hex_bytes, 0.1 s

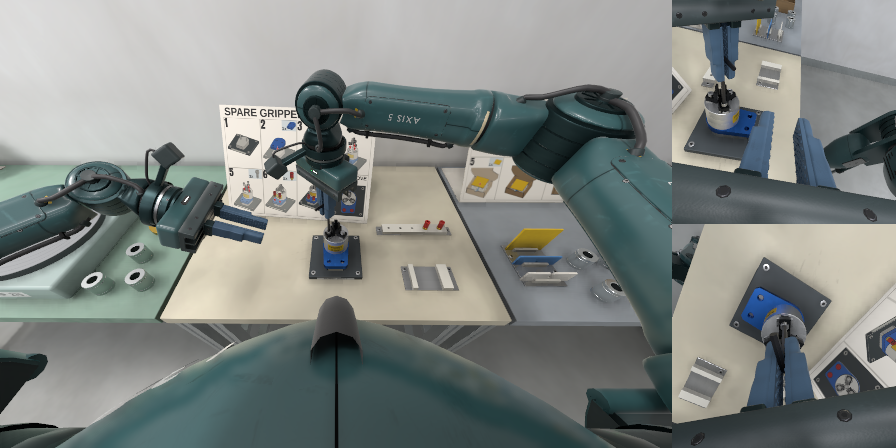R -18 323 328, 0 100 0, -69 0 72, 4. L -130 284 243, 92 39 -2, -2 0 -100, 20. Base. Head 0 48. Camera 1346, 0 74 67, 100 0 0

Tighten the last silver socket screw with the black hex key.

803808800801801A94FFF800800800800800800D27800800800800800
